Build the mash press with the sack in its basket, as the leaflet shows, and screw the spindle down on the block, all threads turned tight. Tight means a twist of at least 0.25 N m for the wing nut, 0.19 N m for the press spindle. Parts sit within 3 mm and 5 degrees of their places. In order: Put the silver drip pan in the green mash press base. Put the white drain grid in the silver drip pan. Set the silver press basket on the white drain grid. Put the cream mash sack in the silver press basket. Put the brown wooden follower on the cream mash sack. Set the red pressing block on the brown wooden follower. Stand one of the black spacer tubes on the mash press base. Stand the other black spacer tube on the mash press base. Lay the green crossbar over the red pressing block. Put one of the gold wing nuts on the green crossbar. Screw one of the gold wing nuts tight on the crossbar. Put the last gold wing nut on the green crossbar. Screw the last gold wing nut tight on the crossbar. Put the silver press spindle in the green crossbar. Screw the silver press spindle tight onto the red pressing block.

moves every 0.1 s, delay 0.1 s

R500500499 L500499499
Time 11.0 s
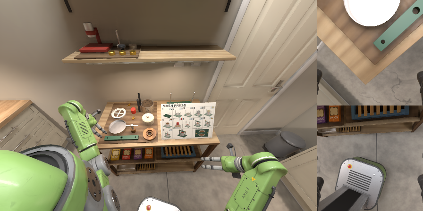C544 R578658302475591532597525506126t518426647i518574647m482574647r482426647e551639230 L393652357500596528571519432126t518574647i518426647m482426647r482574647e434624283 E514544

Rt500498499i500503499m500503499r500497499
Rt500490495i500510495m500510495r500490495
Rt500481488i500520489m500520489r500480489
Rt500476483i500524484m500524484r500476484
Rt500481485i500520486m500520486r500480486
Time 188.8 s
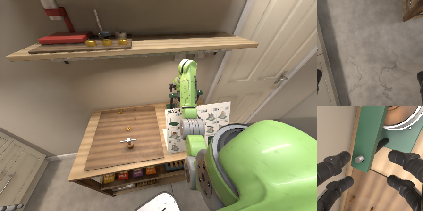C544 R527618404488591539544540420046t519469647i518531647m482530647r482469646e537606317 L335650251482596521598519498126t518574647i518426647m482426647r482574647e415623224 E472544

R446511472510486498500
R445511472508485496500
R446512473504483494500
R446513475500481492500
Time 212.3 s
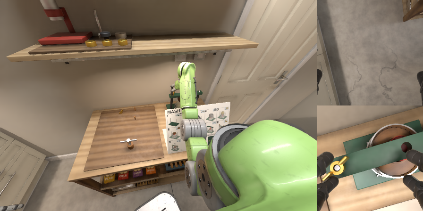C544 R538619411503590544600500492090t518447647i518553647m482553647r482447647e537599315 L335650251482596521598519498126t518574647i518426647m482426647r482574647e415623224 E472544

hold
Rr500495499
hold
Rr500497500
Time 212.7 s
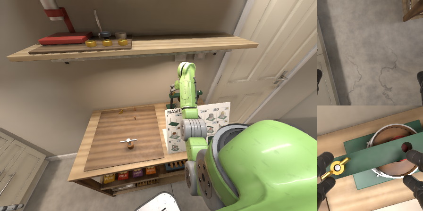C544 R538619411503590544600500492090t518447647i518553647m482553647r482443646e537599315 L335650251482596521598519498126t518574647i518426647m482426647r482574647e415623224 E472544

R499499500r500498500
R496499502r500499500
R493499505r500499500
R491500509r500499500
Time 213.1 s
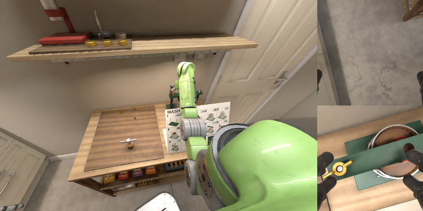C544 R537619412503590544600500492090t518447647i518553647m482553647r482446646e537599316 L335650251482596521598519498126t518574647i518426647m482426647r482574647e415623224 E472544

R492500512
R499500514
R505499515r500499500
R511499512
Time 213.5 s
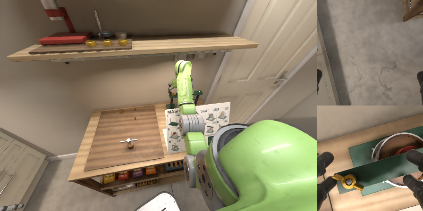C544 R535619417503590543600500492090t518447647i518553647m482553647r482445646e536597320 L335650251482596521598519498126t518574647i518426647m482426647r482574647e415623224 E472544

R515500508r500501501
R518500503r500503501
R518500498r500505501
R516500492r500507501
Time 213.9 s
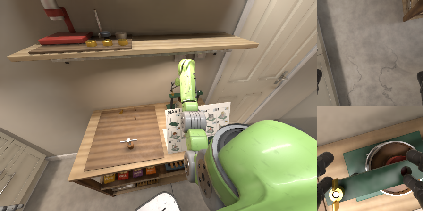C545 R541619420503590544600500492090t518447647i518553647m482553647r482441646e538595323 L335650251482596521598519498126t518574647i518426647m482426647r482574647e415623224 E472544

R512500487r500508501
R507499483r500509501
R502500481r500510501
R496501482r500509501
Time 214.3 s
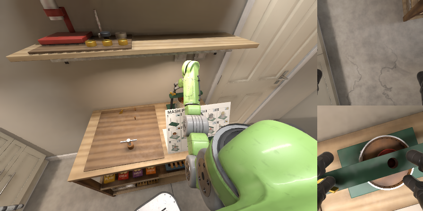C545 R545619415504589545600501491090t518447647i518553647m482553647r482446647e540597318 L336650251482596520598519498126t518574647i518426647m482426647r482574647e415623224 E472544

R490501485r500505500
R485501491r500501500
R483501496r500498500
R483501502r500495500
